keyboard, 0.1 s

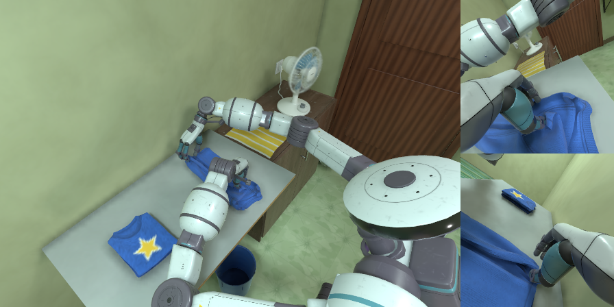R -196 917 961, -11 99 -11, -69 -15 -71, 36, tips 22 30 153, 30 86 154, 6 87 154. L 39 927 810, 4 99 13, -35 14 -93, 37, tips 22 -29 153, 30 -87 154, 6 -87 154. Camera 970, 0 69 73, 100 0 0

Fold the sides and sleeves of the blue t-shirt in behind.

R> r3 l1 x1 L> d2 w2 i1 e1
